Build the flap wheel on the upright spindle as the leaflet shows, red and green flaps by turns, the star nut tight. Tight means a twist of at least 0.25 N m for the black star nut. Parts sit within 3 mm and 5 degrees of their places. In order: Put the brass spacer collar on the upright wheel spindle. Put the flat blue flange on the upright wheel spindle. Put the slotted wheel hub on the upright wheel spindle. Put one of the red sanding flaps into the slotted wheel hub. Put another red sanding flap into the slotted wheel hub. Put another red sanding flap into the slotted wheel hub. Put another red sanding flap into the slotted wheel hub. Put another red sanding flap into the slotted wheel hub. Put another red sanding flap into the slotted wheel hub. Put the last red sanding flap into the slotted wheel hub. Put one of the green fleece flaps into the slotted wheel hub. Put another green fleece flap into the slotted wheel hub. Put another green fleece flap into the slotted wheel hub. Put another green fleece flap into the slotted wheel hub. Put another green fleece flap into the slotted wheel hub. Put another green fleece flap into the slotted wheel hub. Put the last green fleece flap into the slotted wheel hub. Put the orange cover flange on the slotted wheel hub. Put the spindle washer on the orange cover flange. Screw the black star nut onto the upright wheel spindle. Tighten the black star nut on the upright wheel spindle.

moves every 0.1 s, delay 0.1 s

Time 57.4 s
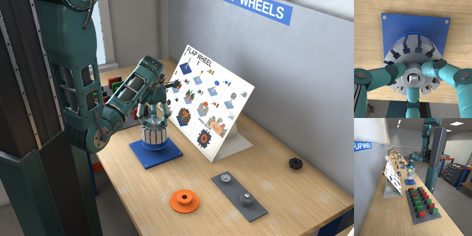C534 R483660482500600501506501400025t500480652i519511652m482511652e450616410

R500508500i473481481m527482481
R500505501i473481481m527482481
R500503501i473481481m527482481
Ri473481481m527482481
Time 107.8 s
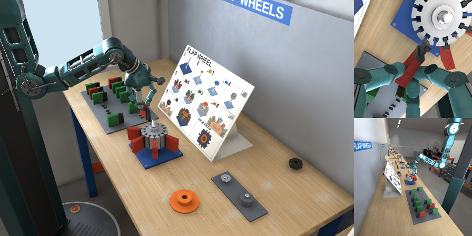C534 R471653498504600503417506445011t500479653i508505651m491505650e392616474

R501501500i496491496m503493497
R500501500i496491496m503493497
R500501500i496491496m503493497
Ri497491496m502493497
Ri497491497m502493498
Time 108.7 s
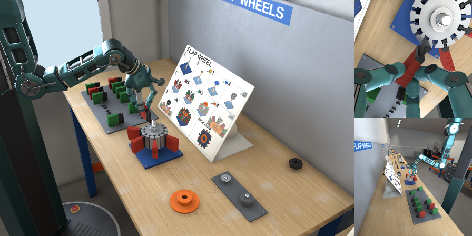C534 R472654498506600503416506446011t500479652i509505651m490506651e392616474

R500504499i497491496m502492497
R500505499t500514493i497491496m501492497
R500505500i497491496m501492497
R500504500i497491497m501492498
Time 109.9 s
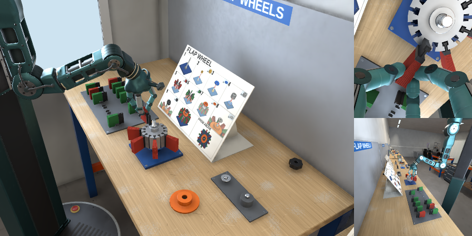C534 R472657497507600504416508446011t500479652i509505651m490506650e390616473

R500511500i497491497m501492498
R499515499500498500500i497491497m501492498
R495518496500492500500i497491496m502492497
R491518492500484500500i497491496m502492497
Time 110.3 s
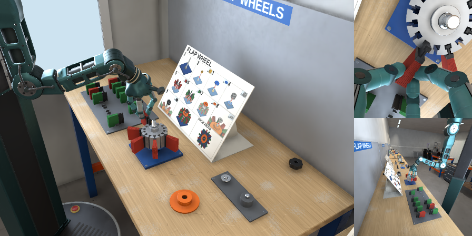C534 R471662497506600503418506444011t500480652i509505651m490506651e390616473

R487514487500475500500i497491497m502492498
R486509483500468500500i497492497m501492497
R487504480500465500500i497492497m502492497
R490502478500464500500i497491497m502492498
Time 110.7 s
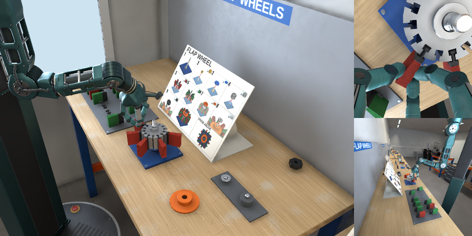C534 R466668492504600505444506417011t500479652i508505651m490506650e388616473

R493500478500466500500i497491497m501492498
R496500480500470501500i497491497m502492498
R498500485500479501500i497491496m502492497
R499500491500488501500i497491496m502492497
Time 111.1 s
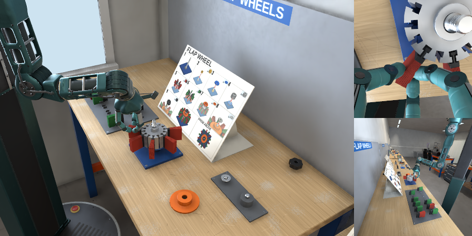C534 R464668483502600507487507401011t500479652i508505651m490506651e394616472

R500500496499495500500i497491496m502492497
Ri497492497m501492497
Ri497492497m501492497
Ri497492497m501492497
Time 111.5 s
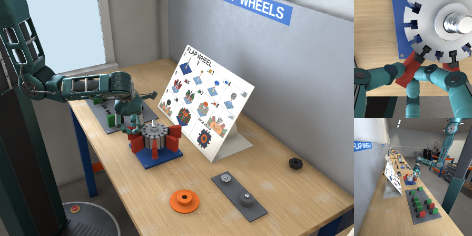C534 R464668482501600506494506400011t500479652i508505651m490506650e397616472

Rt500511496i497495498m502495499
R500500500t500504499i499498500m500498500
R500500501t500499500i501500500m499500500
R500500502i501501500
R500499502t500499499i502501499m498501499
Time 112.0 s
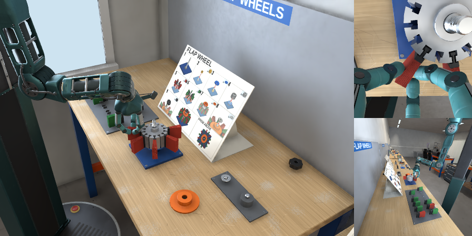C534 R464668482501600506493506400014t500477653i509505651m490506650e397616472

R499494502t500499499i502501500m497502500
R499488503500499500500t500495500i507504501m492504501
R497483509500498500500t500491500i515509501m489506502
R493482518500496500500t500493500i514508501m490506502
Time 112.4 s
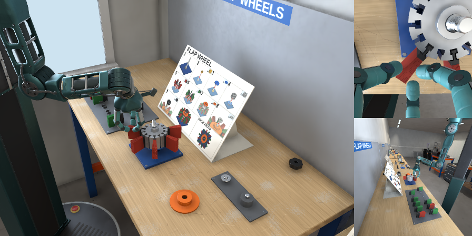C534 R463665483501600506494506400024t500473652i514508651m485509651e397616472

R486487533500493501500t500498500i509505501
R481495546499491501500t500503500i503502501m496502501
R476499554499490500500
R473500557500489500500
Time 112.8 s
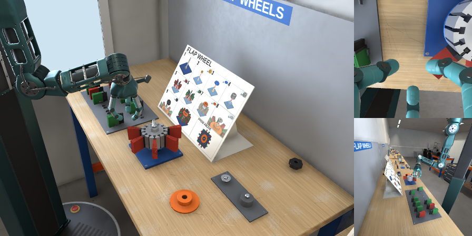C534 R457660498500600504505504400041t500471652i525514652m476514652e394616473

R470500559500489500500
R469500559500489500500
R467500558500489500500
R466500557500489500500
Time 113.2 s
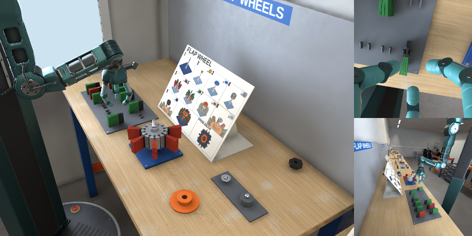C534 R444660522500600503520503402040t500472652i525514653m476514653e390616473

R464500556500489500500
R464500554500489500500
R463500553500489501500
R463501552500488501500
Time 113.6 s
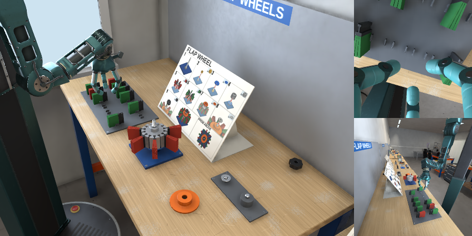C534 R429660544500600501536501407040t500472652i525514653m476514653e393616477

R464505549500488500500
R465510546500489500500
R469520540500491500500
R475528532501492500500
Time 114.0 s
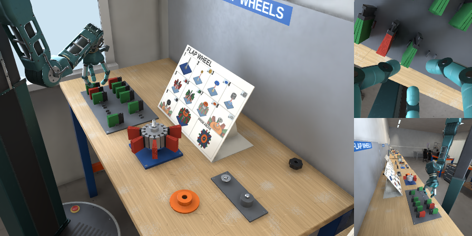C534 R413663564500600499550499414040t500472652i525514653m476514653e396614487

R485527520501495501500
R493519510501497501500
R498510504
hold
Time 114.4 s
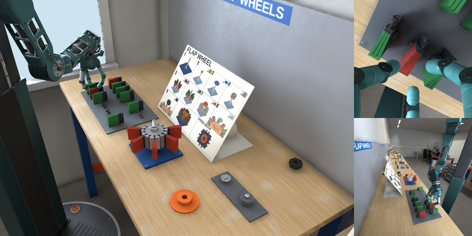C534 R407673571500600499556500417040t500472652i525514653m476514653e396613494

hold
hold
R501504500t500505500i495497500m505497500
R502509500500500499500
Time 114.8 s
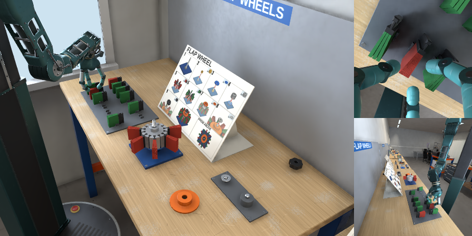C534 R407673571500600500556500417040t500472652i525514653m476514653e396613494

R502510500t500505500i495497500m505497500
R501508500t500505500i495497500m505497500
R500506500t500505500i495497500m505497500
R500504500t500505500i495497500m505497500
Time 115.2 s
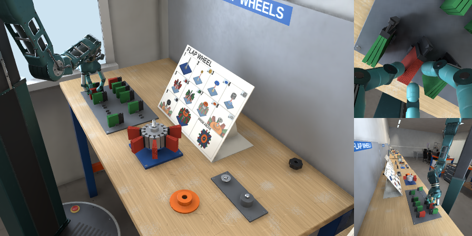C534 R408677571500600500556500417025t500479652i518511653m482510653e396613494

Rt500501500i495497500m505497500
Ri495497500m500500499
Rt500500499i494497499
Ri496498499
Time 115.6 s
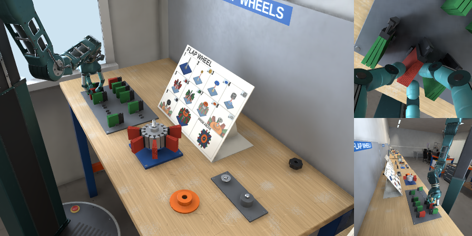C534 R408677571500600500556500417020t500479653i514508653m485509653e397613494

Rt500506498i494497497m507496498
Rt500511496i491494494m513493495
R500498500t500513495i487492492m515491493
R500496500t500513494i488493493m512493494
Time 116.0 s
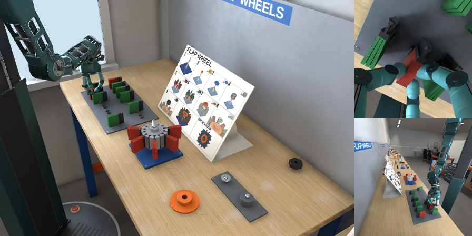C534 R408678571500600500556500417014t500480653i510506652m489507651e397613494

R500492500t500513495i491494495m509494495
R500487499i493495495m508495495
R502474498500501500500i493494495m507494495
R505462495500504500500t500513494i494494496m507494496
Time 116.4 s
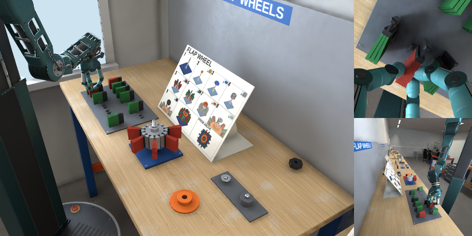C534 R408673571500600500556500417011t500479653i509505651m490506651e396613494

R513455484500510500500i494494496m506494496
R523457472500517500500i495493496m506494496
R532469462501523501500i495493496m506493496
R538482455501528501500t500514494i496493497m506493496
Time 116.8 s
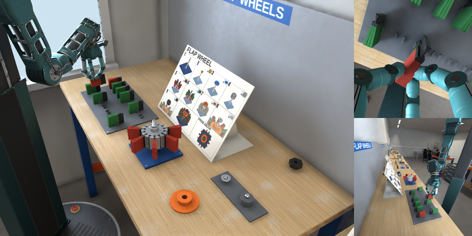C534 R415656564500600501541501409011t500479653i509505651m490505651e396614489

R541492451500530500500i496492497m506492496
R542498451500530500500i496492497m505492496
R542501451500530499500i496492496m505492495
R542501451500531499500i497491496m505492496
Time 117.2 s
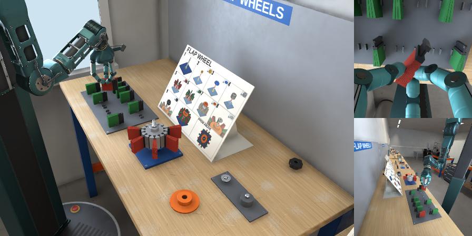C534 R432653544500600503500503400011t500479653i509505651m490506651e393616477

R541501451500531499500t500514493i497491496m505492496
R542501451501530499500i497491496m504492496
R542501450500530499500i498491497m504492496
R542500451500531498500i498491497m504491496
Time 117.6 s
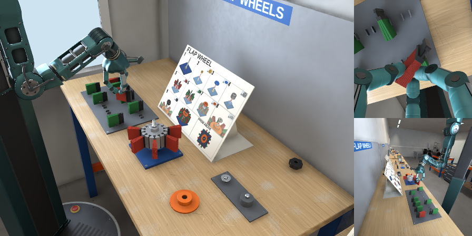C534 R449653524501600504458505409011t500480653i509505651m490506651e388616472

R542500452500530498500i498491497m504491496
R540501453500529499500i498491497m503491496
R534501460499525499500i498492497m503491496
R527501469499519499500i498492497m503491496
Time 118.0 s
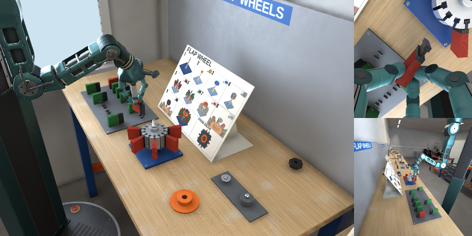C534 R466653505504600504424505435011t500480653i509505651m490506650e389616473

R516501481499511499500i498492497m503490497
R508502492499505499500t500515493i498492497m503490497
R502502498499502499500i498492497m503490497
R500502500i498492497m503490496
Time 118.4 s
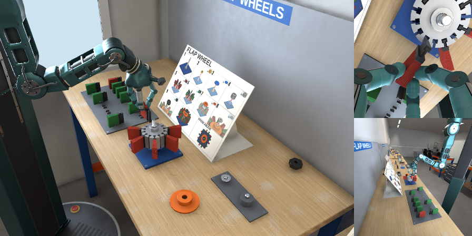C534 R472653498505600503416506446012t500480653i509505651m490506651e393616474

Ri497492497m503490496
Ri497492497m503490496
Ri498492497m503490497
Ri498492497m503490497
Ri498492497m503490497
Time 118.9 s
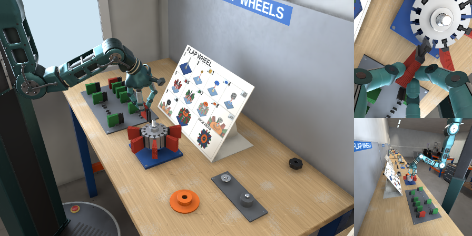C534 R472654498505600502416506446012t500480653i509505651m490506651e392616474

R500501498501500500500i497492498m503490497
R499503497i497492497m503490496
R499504498501500499500i497492497m503490496
R500504499i497492497m503490496
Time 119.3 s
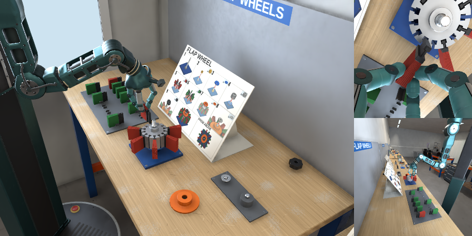C534 R472654498505600503416506446011t500480653i509505651m490506651e392616473

R500504500i498492497m503490497
R500505500i498492497m503490497
R500504500i498492497m503490497
R500504500i497492497m503490496
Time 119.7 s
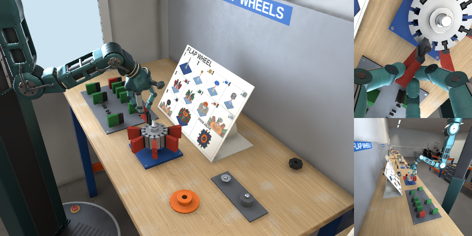C534 R472656498506600504416507446011t500480653i509505651m490506651e391616473

Ri497492497m503490496
Ri497492497m503490496
Ri498492497m503490496
Ri498492497m503490496
R500500500i497492497m503490496
R500503500500500501500i497492497m503490496
R500506500500499501500i498492497m503490496
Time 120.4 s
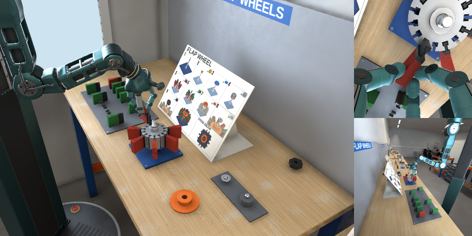C534 R472657498506600504416507446011t500480653i509505651m490506651e390616473

R500511499i498492497m503490497
R499516499500498500500i498492497m503490497
R495518496500492500500i497492497m503490497
R492517493500484500500i497492497m503490496
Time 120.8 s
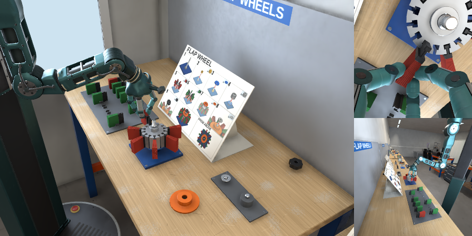C534 R472662497505600504417506445012t500480653i509505651m490506651e390616473

R488514487500475501500i498492497m503490496
R486509482500468500500i498492497m503490496
R487504479501464500500i498492497m503490496
R489501478500464500500i498492497m503490496
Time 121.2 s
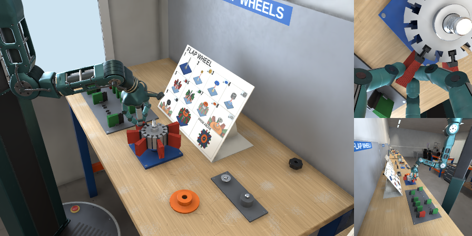C534 R467667493503600505439506421011t500480653i509505651m490506651e389616473

R493500478500466500500i498492498m503490497
R496500479500469500500i498492498m503490497
R498500485500479501500i498492497m503490496
R499500491499488501500i498492497m503490496
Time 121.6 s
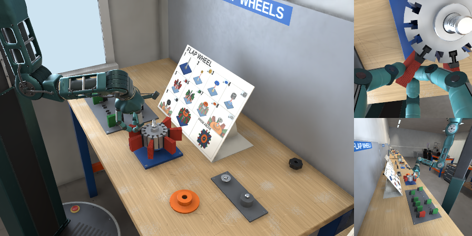C534 R464668484501600507483507402011t500480653i509505651m490506651e395616472

Ri498492497m503490496
Ri498492497m503490496
R500500500500500500500i498492497m503490496
Ri498492497m503490496
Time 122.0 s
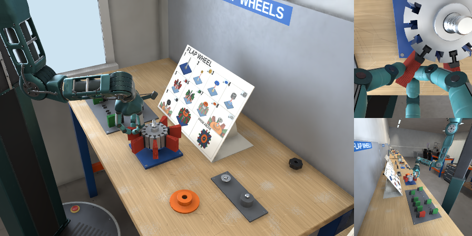C534 R464668482500600506494506400011t500480653i509505651m490506651e398615472

Ri498492497m503490496
Rt500511495i498495498m503494497
Rt500504498i499498499m501497499
R500500501t500499500i501500500m499500500
R500500502t500499500i501501500m499501500
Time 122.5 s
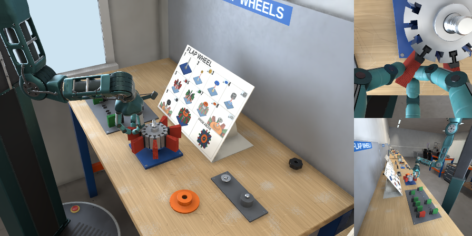C534 R464668482500600507494506400012t500478653i509505651m490506651e398615472

R500499502t500499500i502501500m498501500
R500494502t500499499i503501500m497502500
R499489503t500495499i508504500m493504500
R497483510500498500500t500491499i515509501m488507501
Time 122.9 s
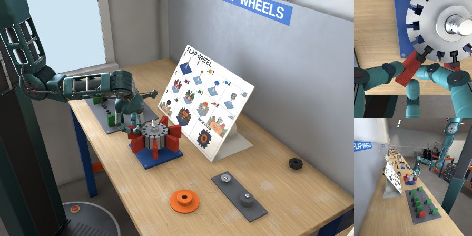C534 R464666482500600506494506400018t500476653i512507651m488507651e398615472

R493481521500496500500t500494500
R489487536499494500500t500499500i508504501m493504501
R485495549499492500500t500502500i502501501m497502501
R482499557499491500500t500502500
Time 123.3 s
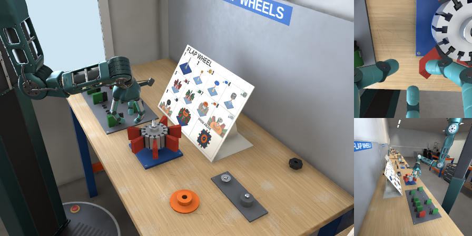C534 R460660493500600505501505400041t500470652i525514652m477513652e396616473

R481500559500491500500
R481500560500491500500
R481500560500490500500
R481500561500490500500
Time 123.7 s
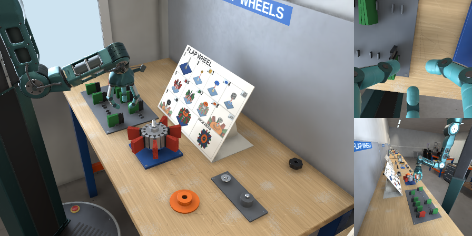C534 R452660518499600503514503401040t500471652i525514652m476514652e394616474

R481500561500490500500
R481500561501490500500
R481500560501490500500
R481500561500490500500
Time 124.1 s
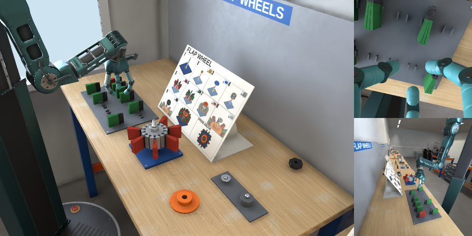C534 R443660542499600502528502404040t500471652i525514652m476514652e399615481

R481500561500490500500
R481500561500490500500
R482501561500490500500
R481504561500491500500
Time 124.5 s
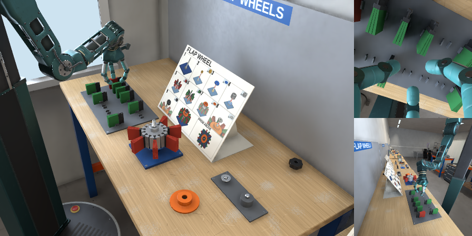C534 R434660567499600500542500409040t500471652i525514652m476514652e405612495

R482509559501491499500
R484519552501492499500
R487527543501493500500
R492526528500495500500
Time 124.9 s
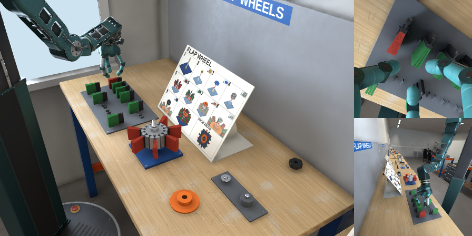C534 R426666590500600499553499415040t500471652i525514652m476514652e408603513

R497519515
R500510505
R500504500
hold
